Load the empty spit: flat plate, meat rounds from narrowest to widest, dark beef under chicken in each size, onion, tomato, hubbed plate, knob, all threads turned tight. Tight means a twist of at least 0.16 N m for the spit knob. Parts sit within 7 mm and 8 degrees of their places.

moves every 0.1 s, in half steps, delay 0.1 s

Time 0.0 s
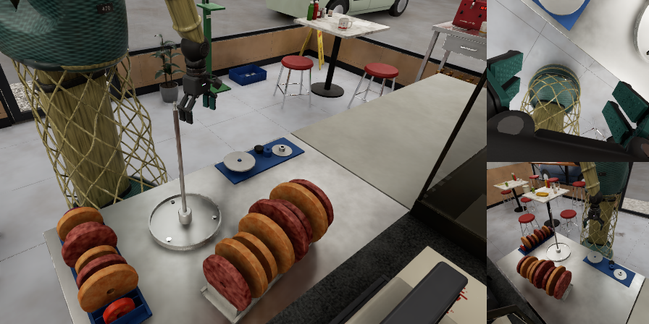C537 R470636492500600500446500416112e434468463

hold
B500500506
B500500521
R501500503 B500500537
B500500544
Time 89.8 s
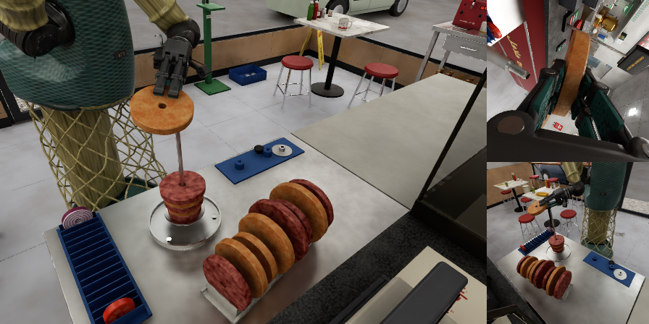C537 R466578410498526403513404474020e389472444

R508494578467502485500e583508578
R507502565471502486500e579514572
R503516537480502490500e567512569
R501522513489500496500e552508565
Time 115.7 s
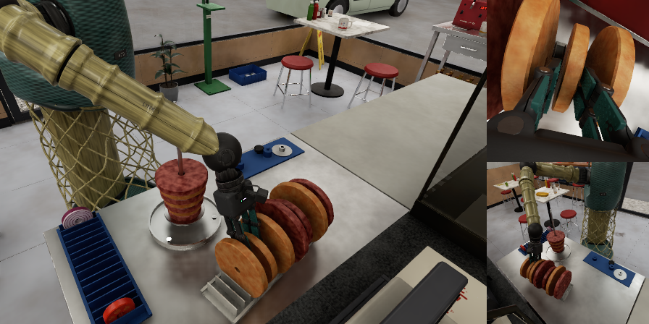C537 R513657374528592474433500426029e395538394

hold
hold
R499498502500500500486
hold
hold
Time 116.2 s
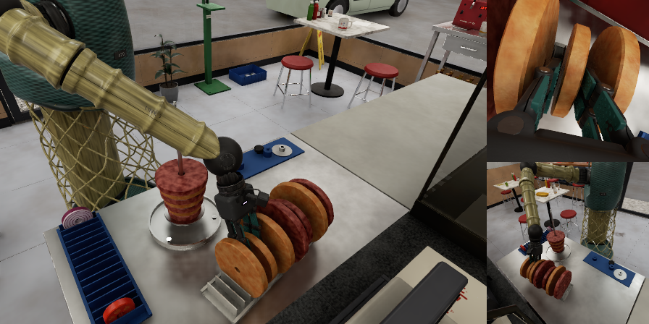C537 R513658374529592474433500426029e396539394

R501500503500500500493
hold
R499500502500500500492
hold
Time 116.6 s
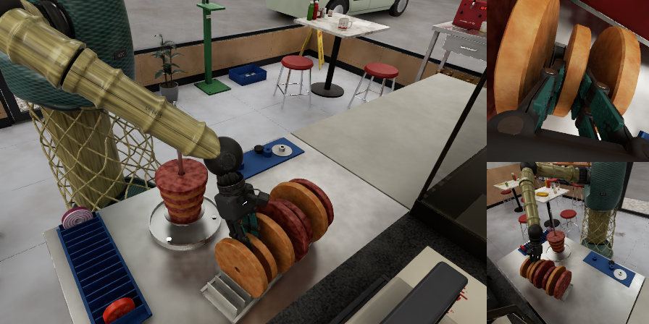C537 R513658374528592474433500426020e396539394

hold
hold
R502482501
R502460501e486484499
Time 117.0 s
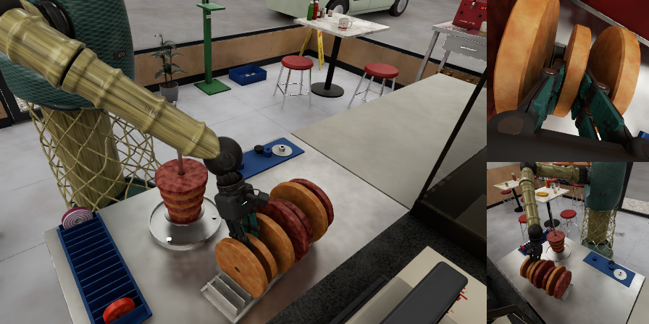C537 R513658374529592474433500426020e396539394

R501428503498500499500e477470499
R496406505496498500500e475458503
R496394505494498504500e477448510
R495392507491498507500e485442518
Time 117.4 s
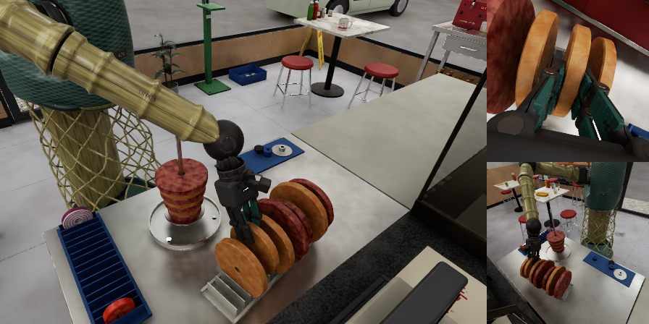C537 R513645374528592473433499426020e392533394

R492394510483496511500e494434528
R487394512475496514500e501428537
R483398515471494519500e507428543
R482402519470494521500e510428547
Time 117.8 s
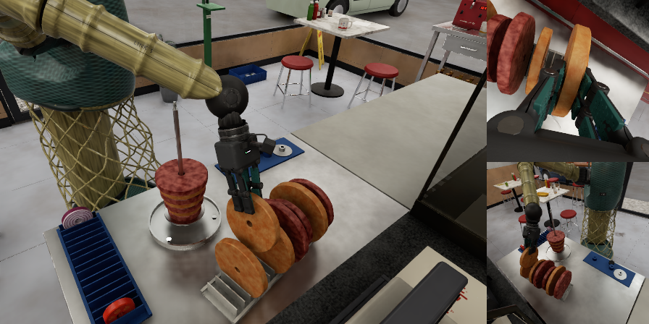C537 R511625375523591466435488425020e389519400

R479410522469494520500e511430549
R475416527469492520500
R471422530469494520500
R469426535469494520500
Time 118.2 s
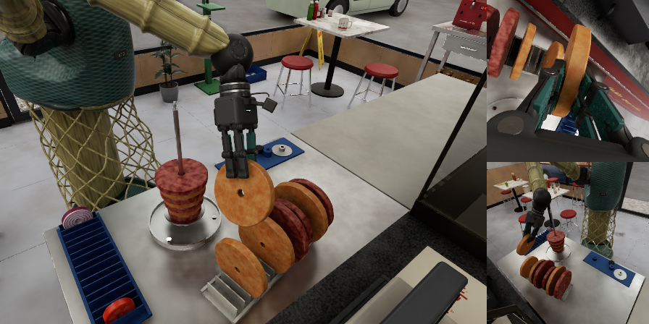C537 R506603380512582444444459428020e391504410

R467434541470494521500e508442557
R464438544470494521500e506446556
R460444547469494520500e508446561
R460450553469494520500e511446566
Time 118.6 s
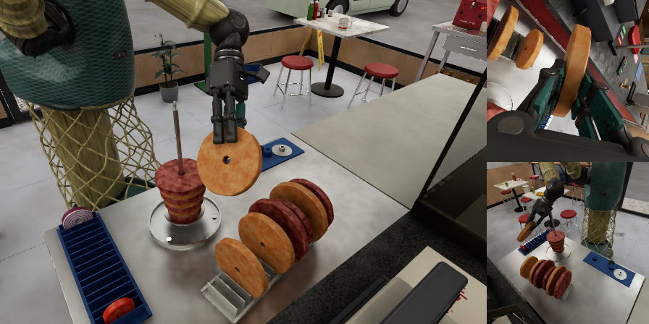C537 R500590387504571430453439436020e392490422

R458456559469494520500e514450570
R456462562469494520500e517454573
R453468565469494520500e520458576
R452474567469496520500e524462580
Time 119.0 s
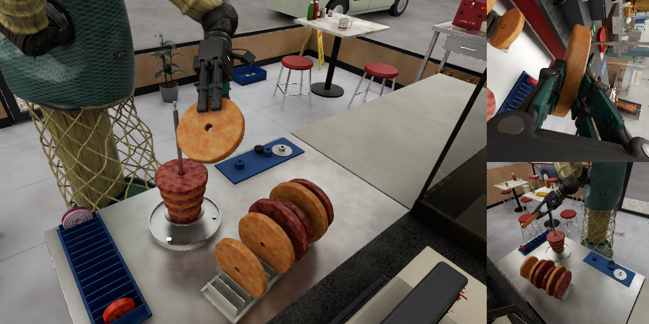C537 R489579400499551414468418452020e394479437

R452482574469496520500e530468583
R453486576467494519500e535474587
R453494576467496519500e541482587
R455502572469496520500e548490585
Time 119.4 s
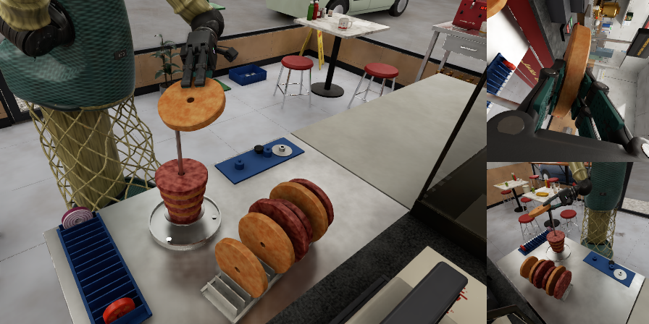C537 R479575416497529404482406472020e399472454

R459508561469496518500e554500581
R466514549472498517500e556510571
R475520525478498513500e551518546
R484524502486500509500
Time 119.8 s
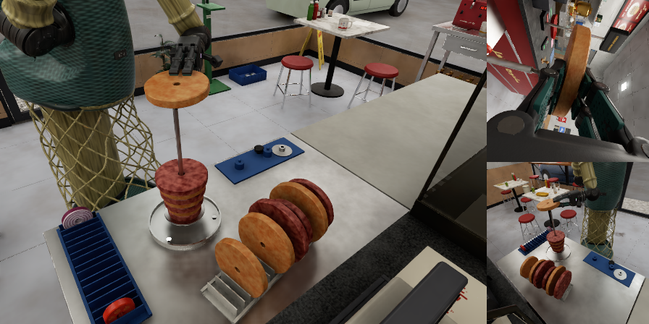C537 R470576429498507400496400493020e409471471

hold
R498504499497500501500
hold
hold
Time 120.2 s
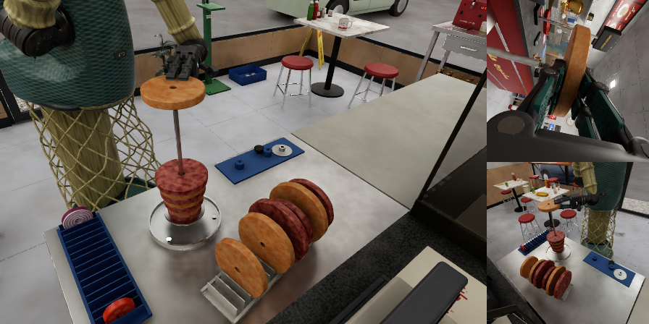C537 R468580429498501400500400499020e414474474

R500512500
R498526499
R498532499
R499532502e531518521
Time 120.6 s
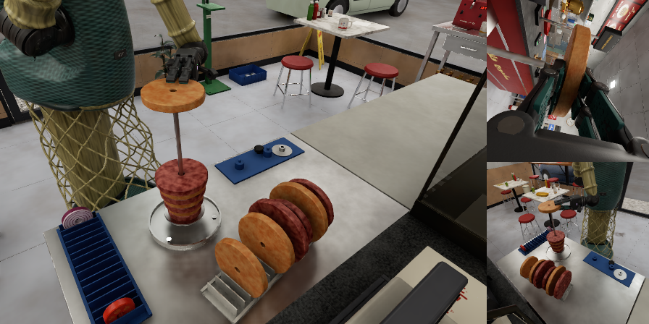C537 R468583430498500400500400500020e416475474

R499534502e537518542
R499538502e539522532
R501554503e546538507
R500572500e556554494
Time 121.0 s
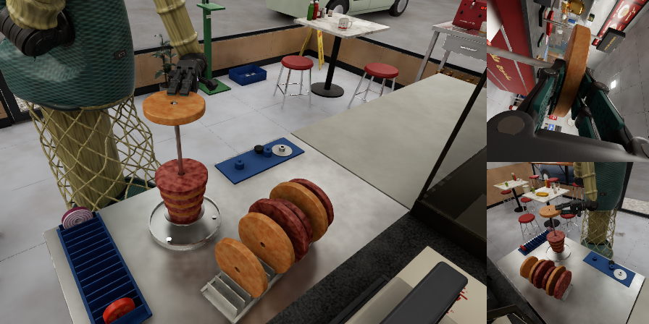C537 R468591430498500400500400500020e424480479

R501586498e562566490
R500592500500500500500e563574486
R499596502506500500500e554570478
R499596502513500499500e540562470
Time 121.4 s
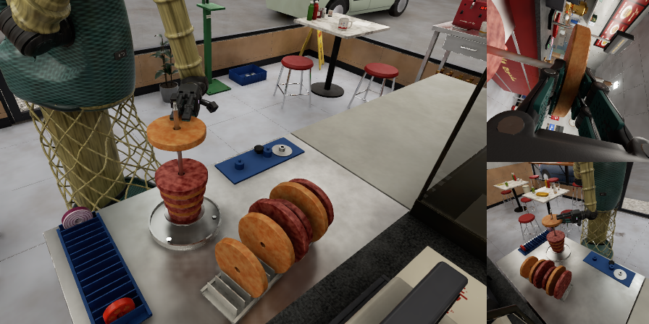C537 R468610429498500400500400500020e437494477

R498584499515500500500e528550468
R498568499514500501500e518538471
R497548501509500499500e512528479
R499530502504500500500
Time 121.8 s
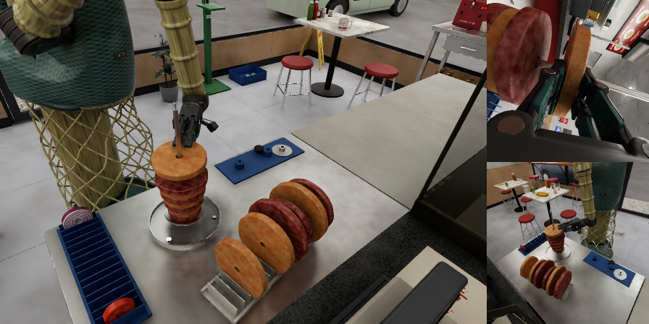C537 R468629429498511401500401489020e444506471

R500514500
R500502500
hold
hold
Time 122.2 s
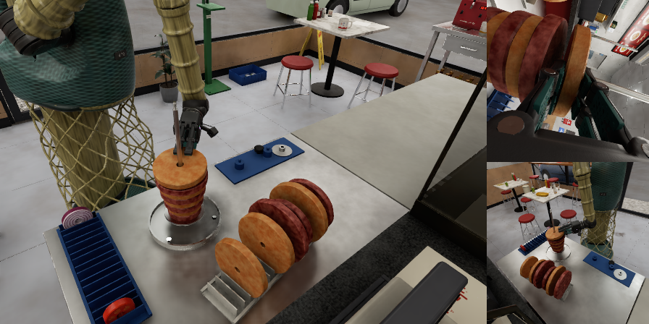C537 R468633429498514401500401486020e445509469

hold
R500498500498500499500
R498496499
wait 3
R498500499500500500510
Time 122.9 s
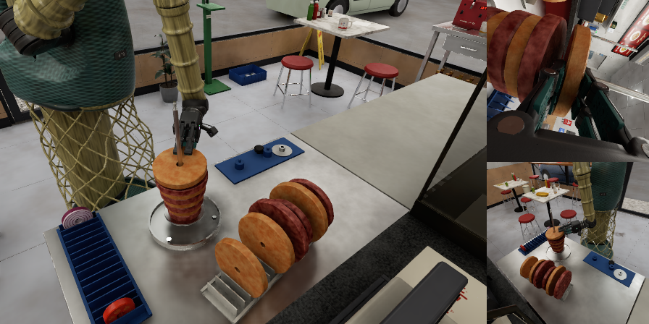C537 R468633429498514401500401486020e445508469

R498500499500500500506
hold
R500498500
hold
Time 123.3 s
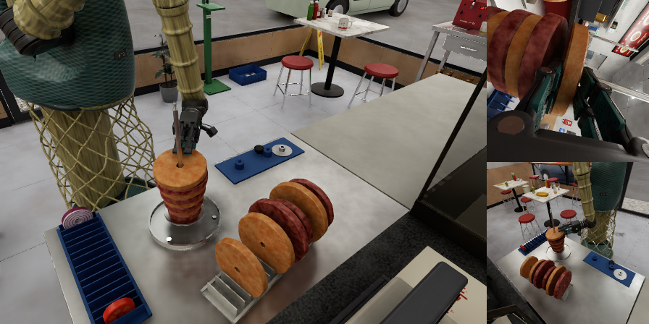C537 R468633429498514401500401486026e445508469

hold
R500498511
R501498526
R500498543e510504519
R500498554e512504524
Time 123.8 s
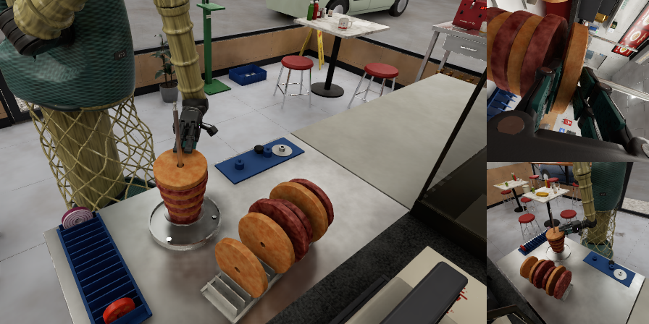C537 R468633431498514401500401486026e446508471

R506490550504502500500e500490517
R518472541511506498500e478468502
R531460525519510495503e457452477
R543462506529512492500e447452449
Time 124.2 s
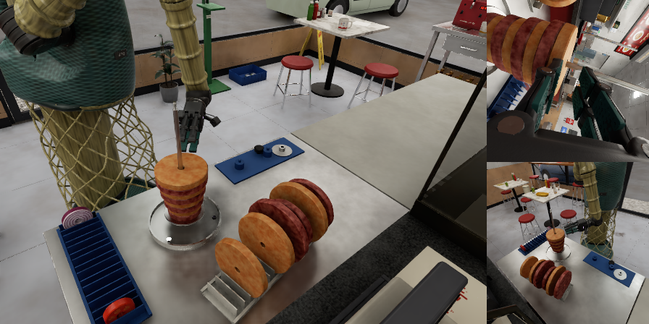C537 R470630442497518402499402482026e445505474

R552468488534514490500e443460432
R561470475534514490500e445472427
R569472467532514489500e448486424
R574472460533514487500e454496424
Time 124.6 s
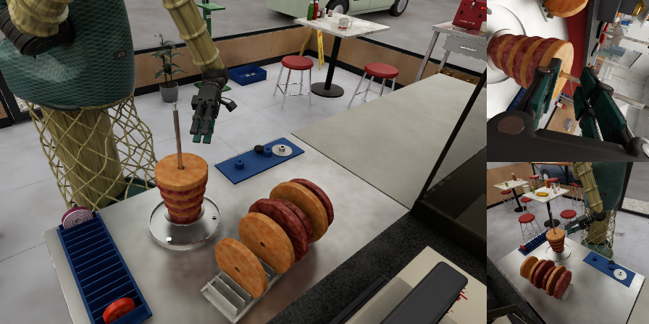C537 R481623441489541409490409460029e433497461

R576476454533514487500e462508427
R580480450533514487503e469520430
R581486446533514487500e477530433
R581488441531514486500e484536436
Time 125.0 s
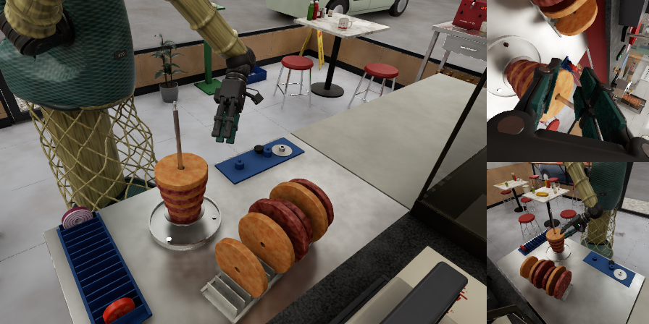C537 R498617431484563424476423441030e425498445

R579492441529514486500e489544440
R575498441530516484500e494550444
R572502442532516485500e497554447
R569506443530514484500e499556452
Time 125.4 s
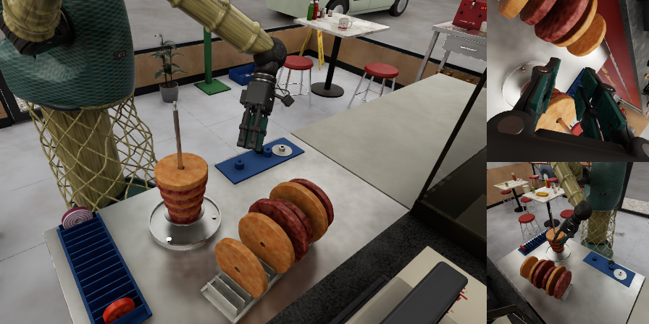C537 R515615418483581444461442428032e423508432

R563512447530514484500e500562455
R556518451531514482500
R549524457529514481500
R542528463529514481500
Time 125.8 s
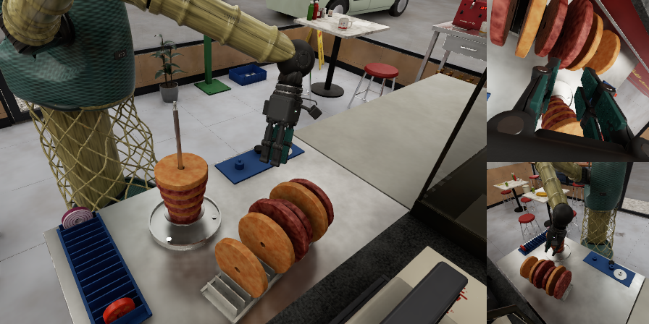C537 R529617406488594467447466423032e423521422

R538532470529514481500
R529536475529512481500
R522540483524510483500e492552467
R513542488515508489500e493546474
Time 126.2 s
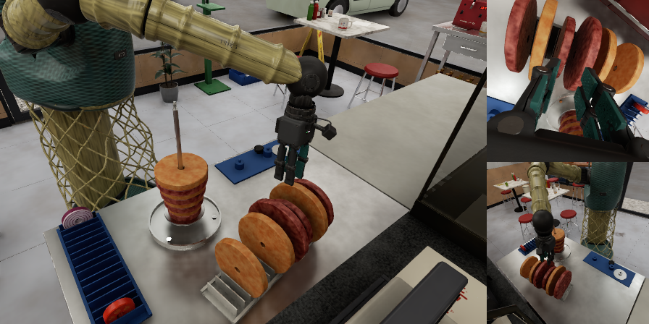C537 R537623399498599489436491424032e423533415

R506534496508504495500
R503516499
R501502503
hold
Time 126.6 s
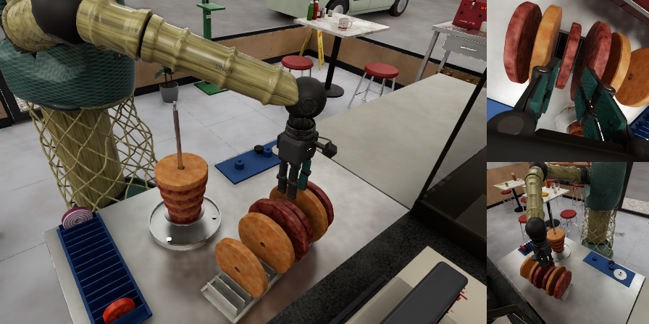C537 R539630397503600497433500426032e422540411

hold
hold
hold
R499500502
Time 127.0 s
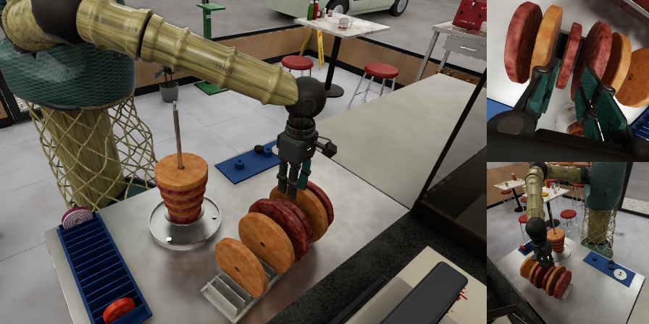C537 R539630397503600497433500426032e422540411

hold
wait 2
R501516503500500500497
R501534503
R501552503
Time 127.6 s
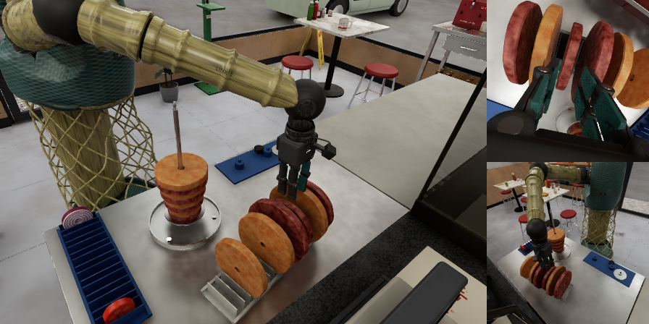C537 R539633398503600497433500426029e423541411

R502560501
R503564499e510538497
R503562499e508538497
R501552498e509530499
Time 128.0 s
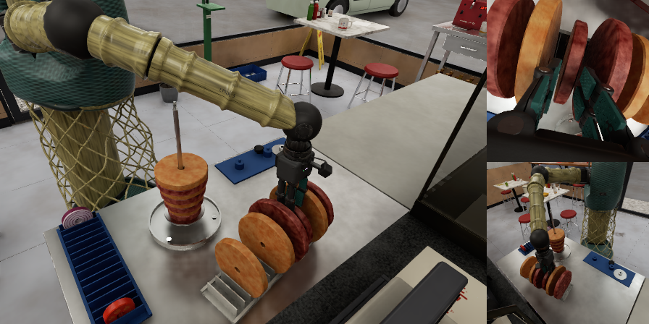C537 R540646397503600497433500426029e425547411

R500540500e506522500
R502520501
hold
R499498502
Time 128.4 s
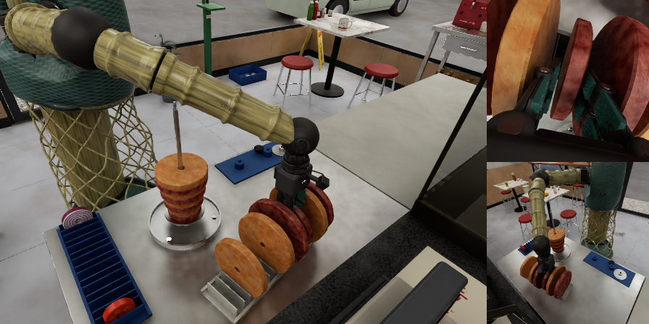C537 R540654397503600497433500426029e427553411

R499500502500500500485
hold
hold
R499498502
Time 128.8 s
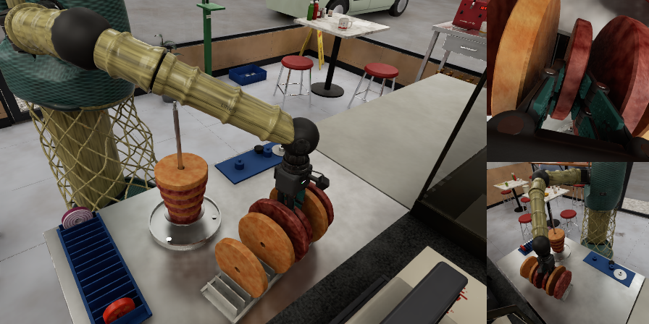C537 R540654397503600497433500426020e427553411

hold
R499496502500500500492
hold
hold
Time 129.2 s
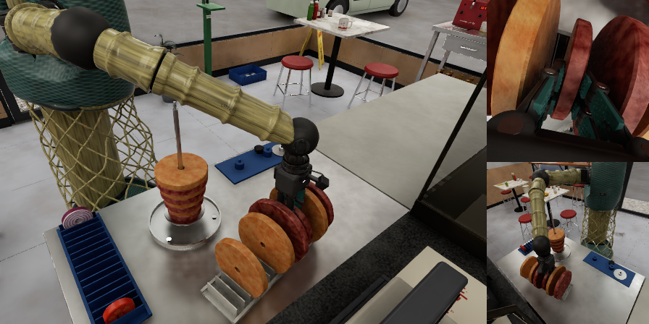C537 R540654397503600497433500426020e427553411

hold
hold
R499494502
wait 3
R499476502
R499454502
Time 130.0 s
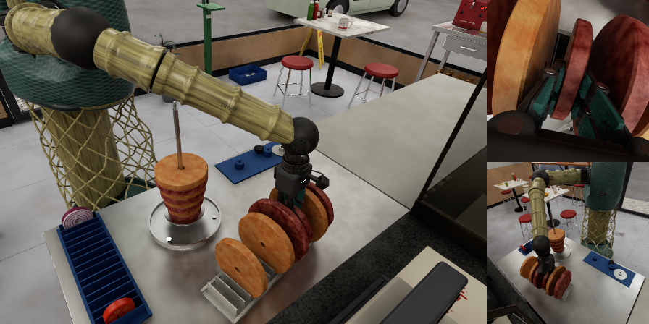C537 R540654397503600497433500426020e427552411

R499426502498500499500
R499404504e485452500
R499390508495498502500e487448506
R496392511492498505500
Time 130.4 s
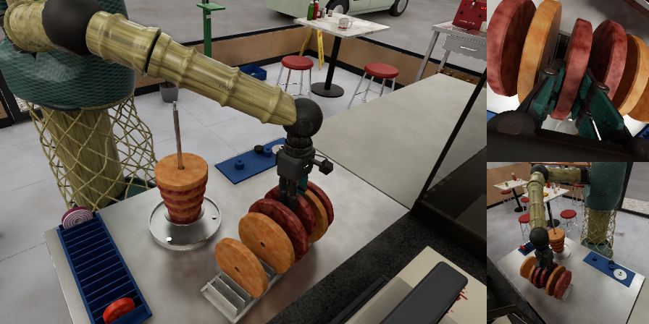C537 R540642397503600496433500426020e424544411

R493392517488496508500
R491392522482494512500
R489392528477492515500e509432542
R485394533474492518500e508434546
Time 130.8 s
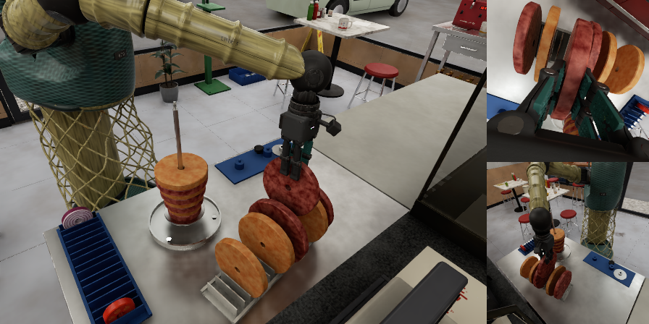C537 R539619400499599489435491425020e424530417

R481400538473490520500
R477402543471490519500
R471406547469488518500e499428558
R465412551469488518500e496434554
